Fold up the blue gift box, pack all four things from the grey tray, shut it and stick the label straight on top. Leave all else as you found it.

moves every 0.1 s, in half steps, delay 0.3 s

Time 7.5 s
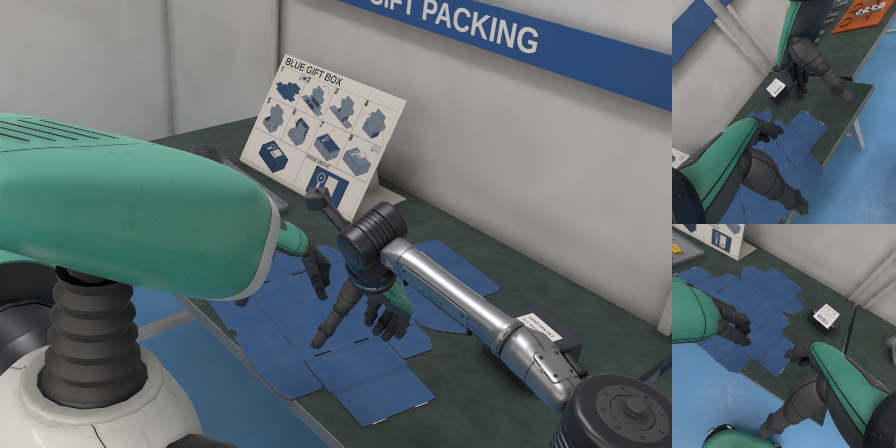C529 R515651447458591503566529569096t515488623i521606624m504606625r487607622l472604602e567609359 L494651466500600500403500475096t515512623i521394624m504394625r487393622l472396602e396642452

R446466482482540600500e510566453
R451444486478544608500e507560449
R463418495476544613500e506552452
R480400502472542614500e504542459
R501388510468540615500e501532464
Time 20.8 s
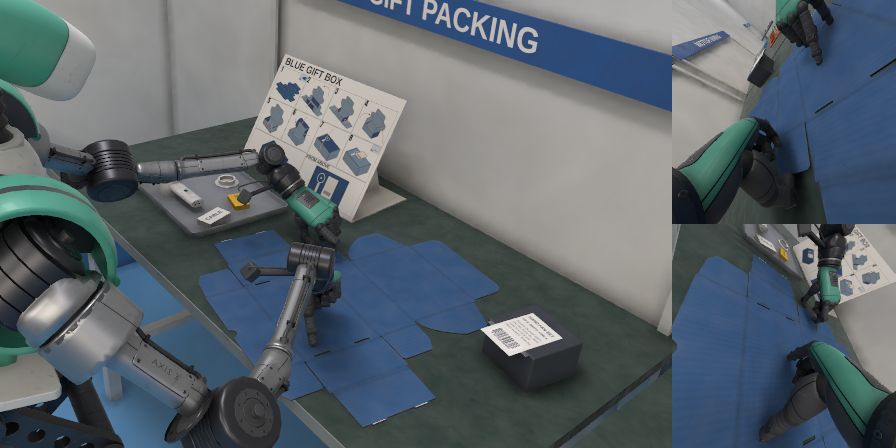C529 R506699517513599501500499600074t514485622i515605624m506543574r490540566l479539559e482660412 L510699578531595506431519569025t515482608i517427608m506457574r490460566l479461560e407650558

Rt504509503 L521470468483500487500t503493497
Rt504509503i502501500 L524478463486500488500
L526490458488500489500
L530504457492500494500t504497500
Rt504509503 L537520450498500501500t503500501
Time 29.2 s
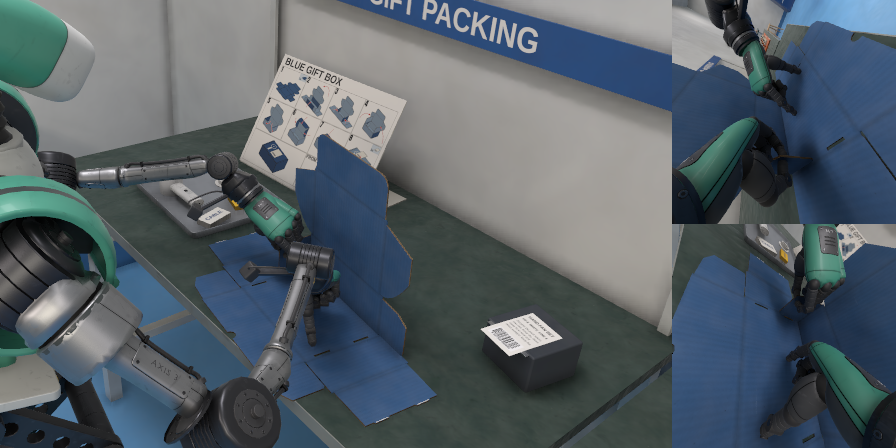C529 R506699517513599501499499600069t514488623i515602624m506543574r490540566l479539559e482660412 L494690554540590520436511576000t515463605i519449607m506455563r490458556l478458551e378659563

L542488526496500506500t505488494r500499500
Rt505512503 L521496514497500503500
Rt505511503 L508498506
Rt504510503
L503500501
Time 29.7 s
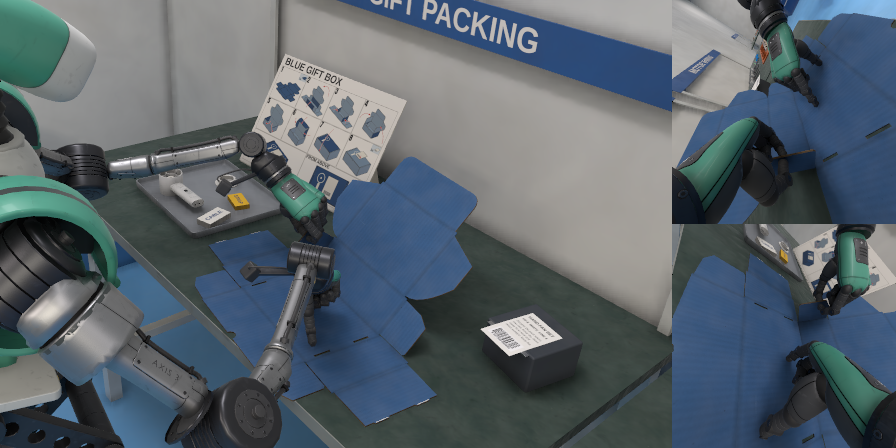C529 R506699517513599501499499600069t515488623i515602625m506543574r490540566l479539559e482660412 L504684560534593515436510576000t516463605i519449608m506455563r490457556l478458551e393654563

Lt503491496i502511492
Lt501496498i501504497
Lt500501500i500499500
hold
Lt500502500i499498500
L503502501t500503500i499497500
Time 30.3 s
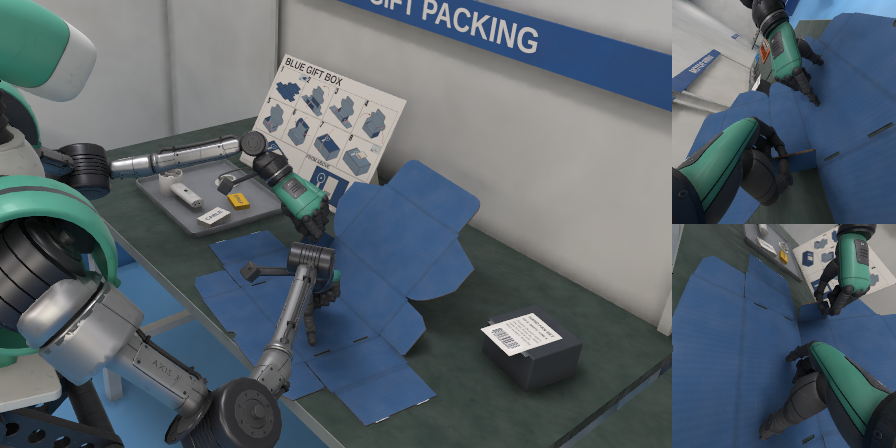C529 R506699517513599502499498600069t515488623i515601625m506543574r490540566l479539559e482660411 L504684561534593515436511576000t516463605i520449608m506455563r490457556l478458551e394654563

Lt500506500i499494500m500500501r500500501l500500501
Lt500510501i498487500m500501505r500501502l501502503
Lt500514502i498483499m500501506r500502506l500501503
Lt500511501i498486499m500500506r500501504l501502505
Lt500505500m500500506
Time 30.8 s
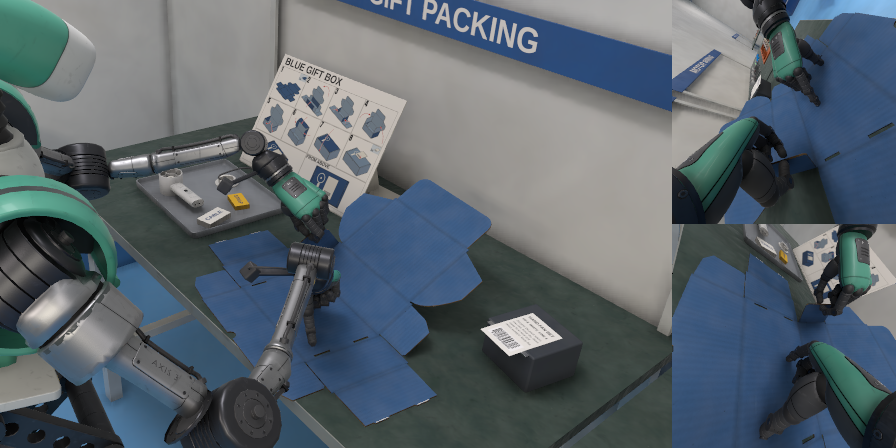C529 R506699517513599502499498600069t515488623i515601625m506543574r490540566l479539559e482660412 L504683561534593515436511576002t516467605i519445608m506455563r490457556l478458551e393654563

Lm500500505r500500502l500500503
Lm500500504r500500502l500500502
Lm500500502r500500502
Lr500500502l501500501
Ri500490502 Ll501500501
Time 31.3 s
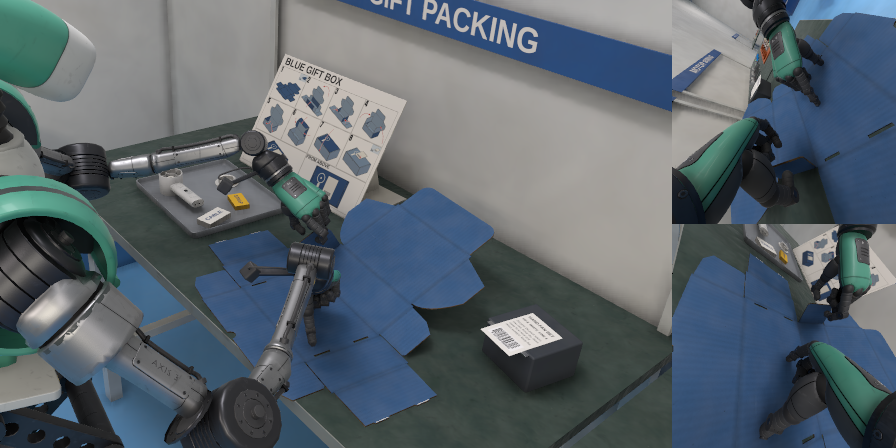C529 R506699517513599502499498600069t515488623i515601625m506543574r490540566l479539559e482660412 L504684561534593515436511576023t516480607i517427607m506456572r490459562l478461557e393654563

L503500501
L497494497r500501501
L490486495l500500501
L484480490r500501501
L477476488499500503500
L453480484494498506500
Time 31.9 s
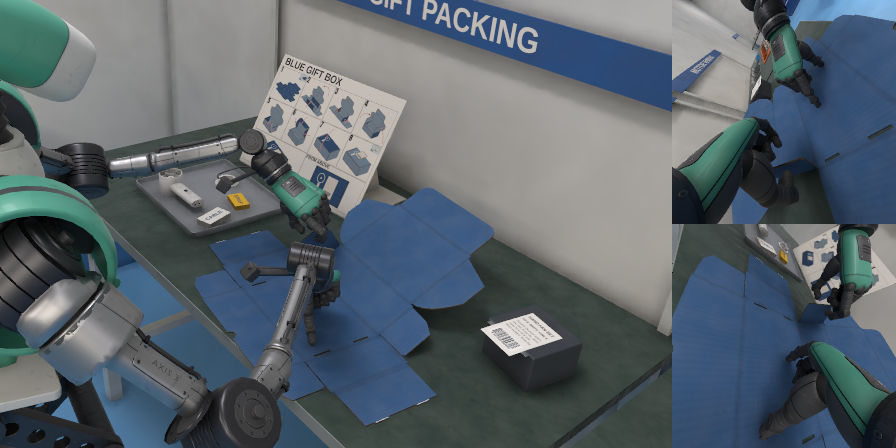C529 R506699517513599502499498600069t515488623i515601625m506543574r490540566l479539559e482660411 L503682560534593516436511576023t516479606i517427607m506456574r490459565l479461559e393654563

L424486478487496511500
L405502480485496513500
L400512488485498513500
Ri501490502 L398520491484498516500
L400524490484496516500
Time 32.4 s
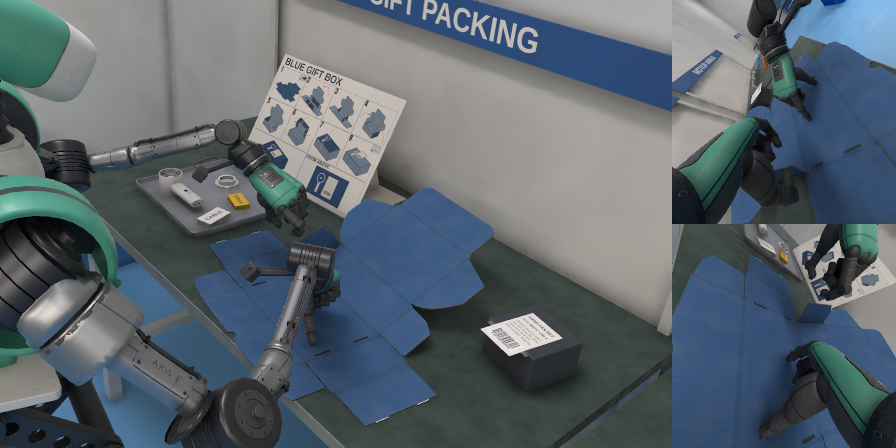C529 R506699517513599502499498600069t515488623i515601625m506543574r490540566l479539559e482660412 L490677555530595511434512574023t516479606i517427607m506456574r490460566l478461560e383654566

L406534490484496516500
L415548490483498514500
L446574490483498514500
L479594494486496515500
L499580498491498511500
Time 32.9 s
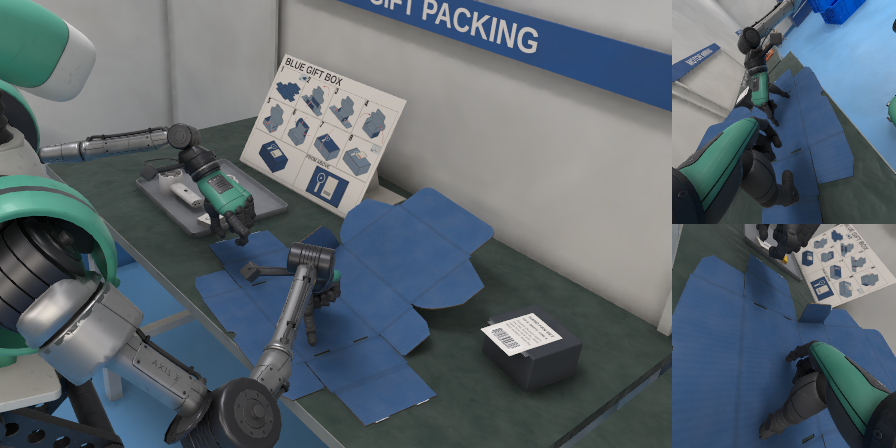C529 R506699517513599502499498600069t515488623i516601625m506543574r490540566l479539559e482660411 L463684551518598499430514570023t516479606i517427607m506456574r490460566l478461560e359651568

L504554499
Ri500490502 L504530501
L502520499
L503510501
Lt501500500
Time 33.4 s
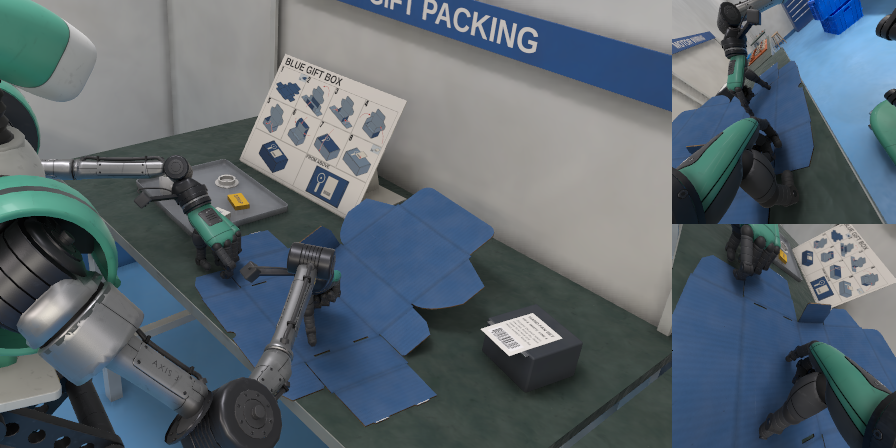C529 R506699517513599502499498600069t515488623i516601625m506543574r490540566l479539559e482660411 L457702550510599490428514568023t516479606i517427607m506456574r490460566l478461560e355654565

hold
Lt501500501
hold
L504504499
L506506494t501500501
L509506489
L508506485
L508498485495500497500
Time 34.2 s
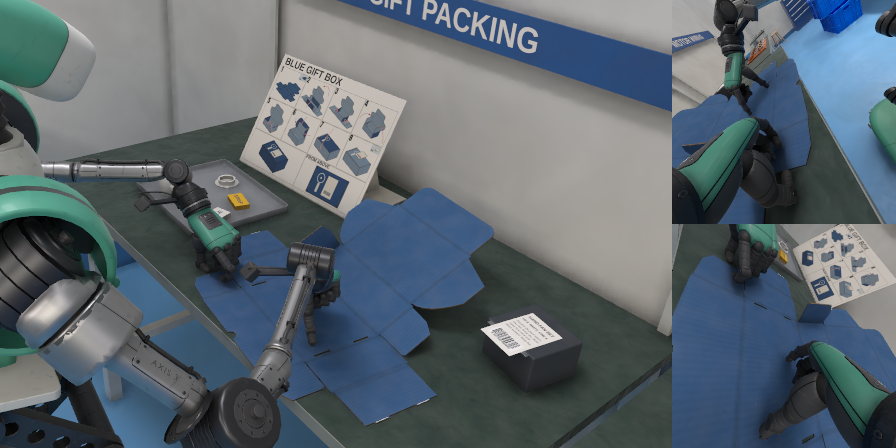C529 R506699517513599502499498600069t515488623i515601625m506543574r490540566l479539559e482660412 L457703550510599491428514568022t516479606i517427607m506456574r490460566l478461560e355655564

L508482485489500493500
L510466484486500488500t503498500
L512456484485500486500t504496498
L512458479484500484500t504494497
L515462474484500484500t504493496
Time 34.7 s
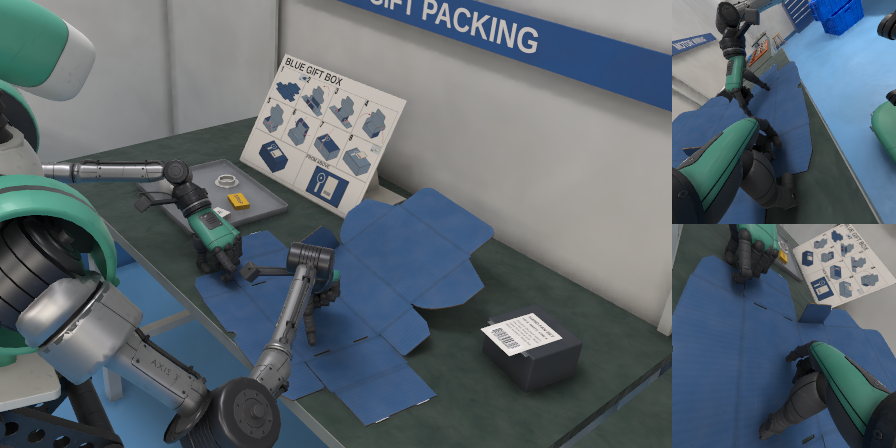C529 R506699517513599502499498600069t515488623i515601625m506543574r490540566l479539559e482660411 L458701548512599489429517568026t515482608i517427607m506456574r490460566l478461560e355655564

L517468469483500487500t503492497e494506494
L521474466483500487500t503492498
L523484461486500488500t503494499
Rt506511503 L528494457489498491500t503496500
L533508452t503499501
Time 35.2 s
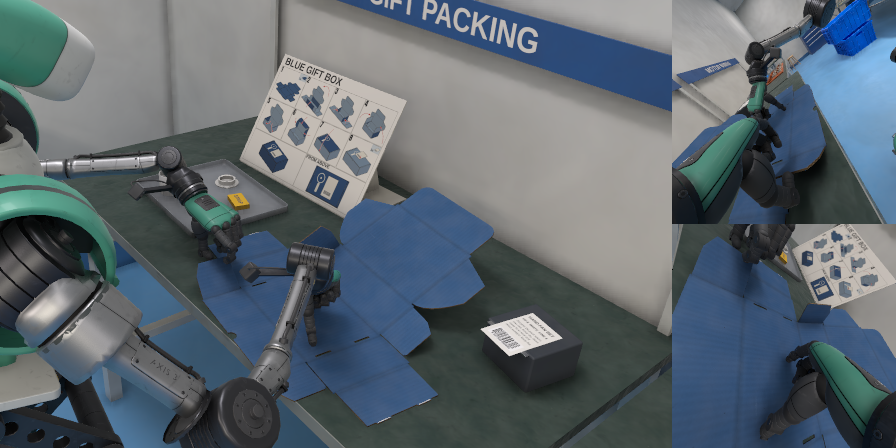C529 R506699517513599502499498600069t514488623i515601625m506543574r490540566l479539559e482660411 L461689544525594477432534565024t516480606i517427607m506456574r490460566l478461560e352655563

L537522446501500502500t502504502
L541528445506500506500t500506503
L538528448513500513500t498505502
L533536454516498516500t498504502
L527548460516498516500t498503501
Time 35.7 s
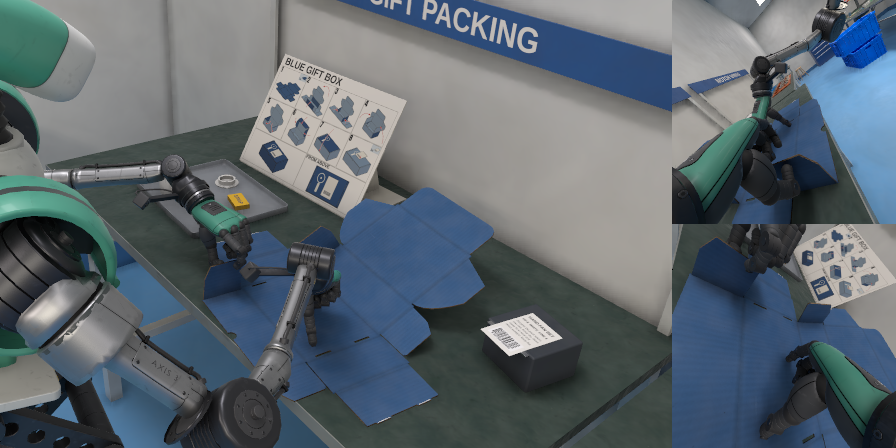C529 R506699517513599502499498600069t515488623i515601625m506543574r490540566l479539559e482660411 L468687533530591471434542563018t520474604i517427607m506456574r490460566l478461560e357660561

Rt506510502 L521544472513500513500t498501501
L513524487507500508500
L506506498
Lt499500500
Rt505510503
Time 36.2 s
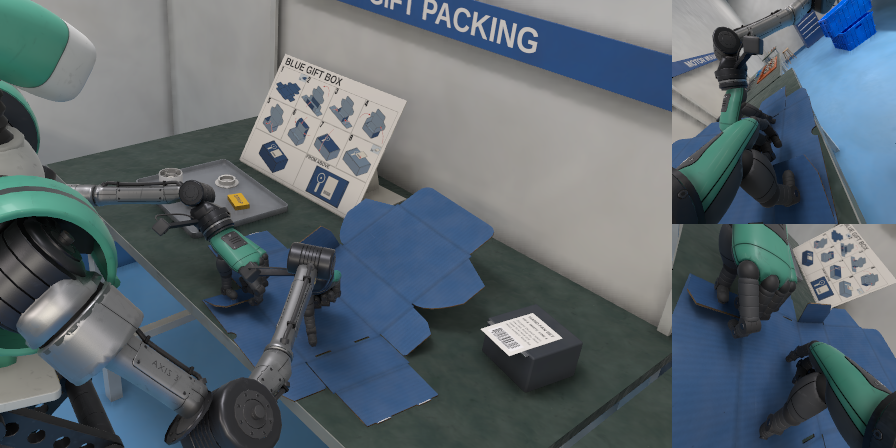C529 R506699517513599502499498600069t515488623i515601625m506543574r490540566l479539559e482660411 L475697521518597483430525567023t517480607i517427607m506456574r490460566l478461560e368663559

hold
Rt505509503
Lt500499500
L501502504
hold
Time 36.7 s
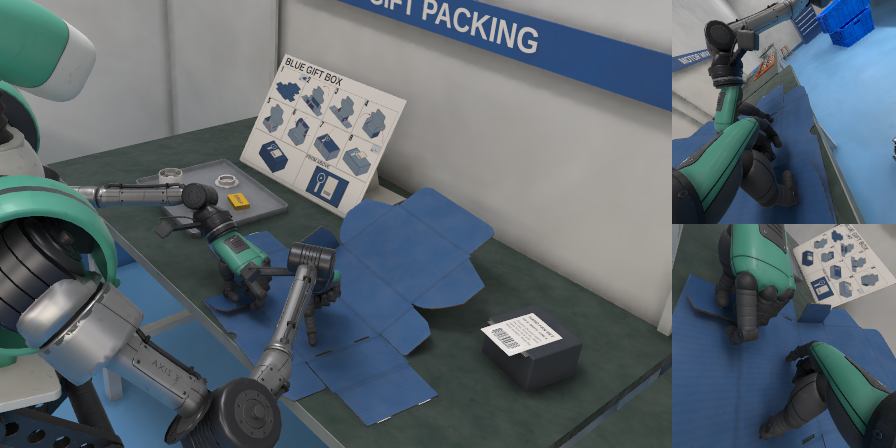C529 R506699517513599502499498600069t515488623i515601625m506543574r490540566l479539559e482660411 L475698521517597484429524567023t516480607i517427607m506456574r490460566l478461560e369664559

Lt500500499
Rt506508502
hold
L499492503497500497500t501500500
L492470507490500489500
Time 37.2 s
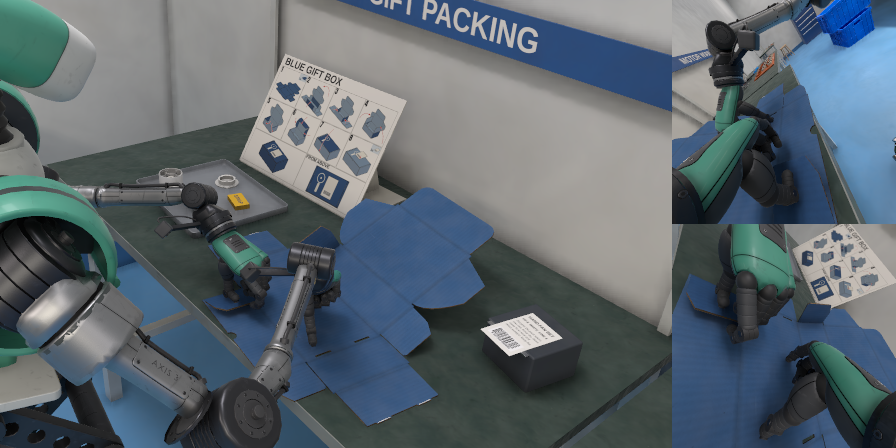C529 R506699517513599502499498600069t515488623i515601625m506543574r490540566l479539559e482660411 L475698521517597484429524567022t516479606i517427607m506456574r490460566l478461560e369664559

L483458512487498487500
Rt505508502 L478462522494498494500
Rt505507502 L473474528504500501500
L472484532514502504500
L472494532522502503500
